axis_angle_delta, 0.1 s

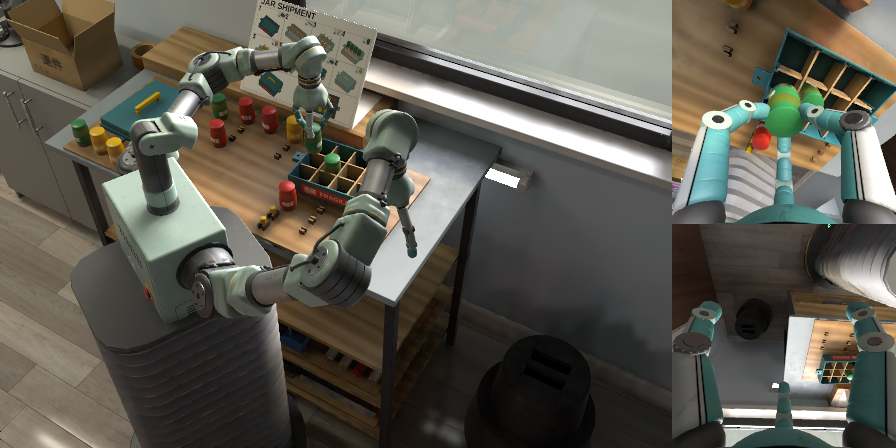R 376 -319 1274, 0 0 -100, 0 100 0, 142, tips 0 -82 147, 71 41 147, -71 41 147. L 539 270 1060, 0 0 -100, 99 -12 0, 37, tips 0 27 145, 23 -13 145, -23 -13 145. Base. Camera -235 -1147 2340, 36 60 -72, 85 -53 -2

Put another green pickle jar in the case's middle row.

right position: 0.0 0.0 0.0
left position: 0.0 0.0 -0.4; rotation: -0.55 -0.81 -0.18 0.1; gripper: 2.2; thumb: 0.0 -2.3 -1.1; index: -2.6 1.6 -1.6; middle: 2.7 1.7 -1.6
base: 0.0 0.0 0.0
